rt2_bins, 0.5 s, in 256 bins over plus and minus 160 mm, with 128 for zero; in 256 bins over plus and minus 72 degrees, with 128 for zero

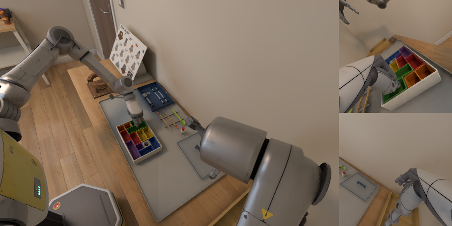R 643 -340 388, 0 0 -100, 100 0 0, 104, tips 9 -10 133, 25 112 135, 7 113 135, -11 113 131. L 565 143 41, 0 -17 -98, 0 98 -17, 0, tips 18 -46 133, 18 -58 136, 7 -49 68, -11 -47 60. Base. Camera 386 -401 802, 39 52 -76, 84 -54 6

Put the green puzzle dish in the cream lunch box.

0 128 128 128 128 128 128 0 128 128 128 128 128 128 128 128 128 128 128 128 128 128 125 128 128 128 255 124 159 145 121 93 150 128 128 128 128 128 128 128 128 128
